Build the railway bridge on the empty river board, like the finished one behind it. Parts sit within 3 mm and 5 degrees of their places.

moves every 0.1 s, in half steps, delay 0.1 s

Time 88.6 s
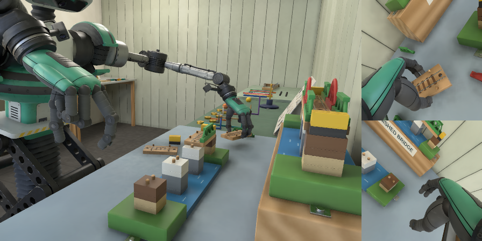C513 R462530352500600500598500478065t516506624i524587625m506586625r490541565l479539560e355494339 L555565495500600500435500576053t515488624i524419625m507419625r490460559l479460553e473503560

L459428426500490500500i499507500r500499498l500499498
L457430423498490501500
L456434419498492501500
L453440418501492502500r499498499
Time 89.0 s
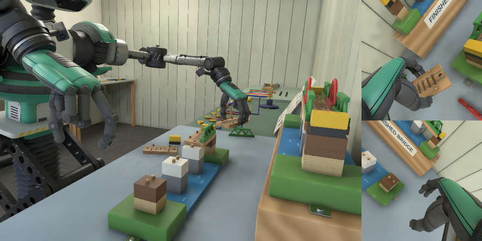C513 R462530352500600500598500478065t516506624i524587625m506586625r490541565l479539560e355494339 L547549480500600500430500571053t515488624i524419625m507419625r490458556l478459551e474499560

L451450412501490502500
L449460409500488500500
L446472406498490501500
L445484404498490501500e536494443
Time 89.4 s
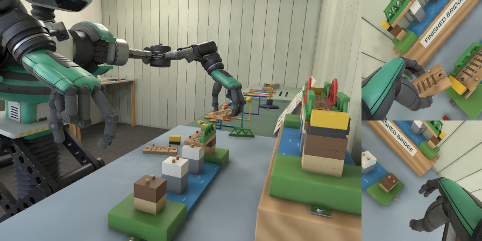C513 R462530352500600500598500478065t516506624i524587625m506586625r490541565l479539560e355494339 L536539462500600500425500566053t515488624i524419626m507419625r490457556l478458551e480498553

L445492404500490500500
L444498402500488500500
L444500402500488500500
L442500403499490498500
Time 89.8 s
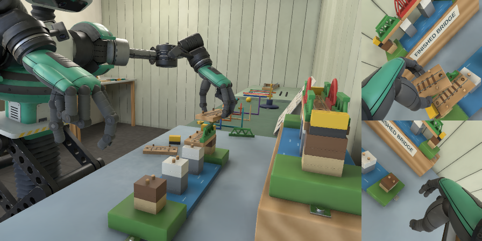C513 R462530352500600500598500478065t516506624i524587625m506586625r490541565l479539560e355494339 L525537441500600500420500560053t515488624i524419626m507419625r490457556l478458551e487497539

L443500405499490498500e523496407
L445502404500490500500e517494405
L445506404500488500500e510498397
R500500500502500499500 L443516405500488500500e502506396
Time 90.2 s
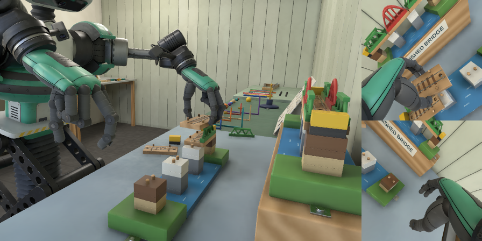C513 R462530352500600499598500478065t516506624i524587625m506586625r490541565l479539560e355493339 L513537421500600500415500553053t515488624i524419626m507419625r490457556l478458551e492497519

L446522406497490499500e494508398
L446530408497490499500e486510399
L448534411499490498500
L450536417500492500500
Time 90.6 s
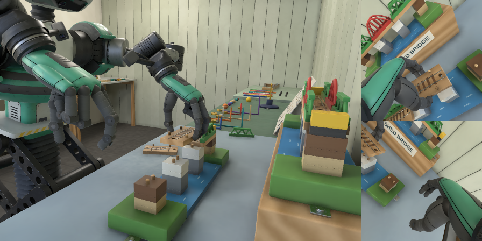C513 R462530352500600500598500478065t516506624i524587625m506586625r490541565l479539560e355493339 L502542401500600500411500546053t515488624i524419626m507419625r490457556l478458551e491499497

L459532433500492500500
L471522454
L486510478497498499500
L497502493
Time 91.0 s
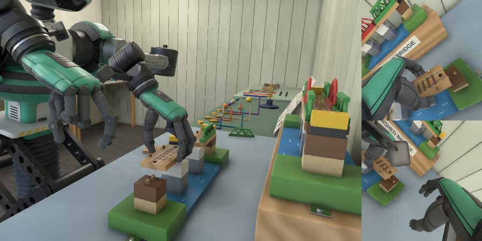C513 R462530352500600500598500478065t516506624i524587625m506586625r490541565l479539560e355493339 L493549386500600500409500541053t515488624i524419626m507419625r490457556l478458551e486502480

hold
hold
L500504504500498500500
L500508504
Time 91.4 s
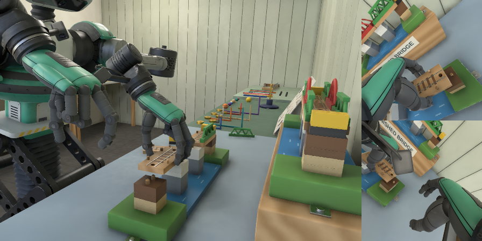C513 R462530352500600500598500478065t516506624i524587625m506586625r490541565l479539560e355493339 L493549385500600499409500541053t515488624i524419626m507419625r490457556l478458551e485502479

L500512504503498501500
L499514503
L498512501500500500500
L500510500
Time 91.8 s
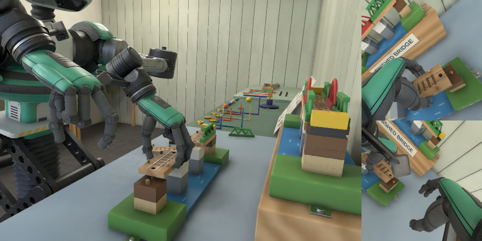C513 R462530352500600500598500478065t516506624i524587625m506586625r490541565l479539560e355493339 L492552386499600500408499539053t515488624i524419626m507419625r490457556l478458551e485503479

L500510500e502498499
L501508502
L501504502
L500500500
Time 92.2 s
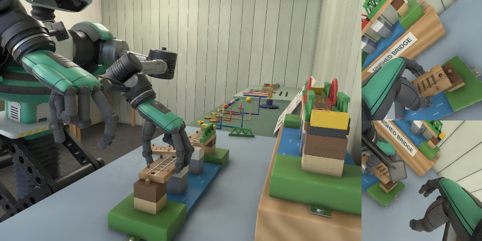C513 R462530352500600500598500478065t516506624i524587625m506586625r490541565l479539560e355494339 L492554386500600500408500539053t515488624i524419626m507419625r490457556l478458551e485504480

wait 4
Lt502487499m499507499
L500502500
hold
hold
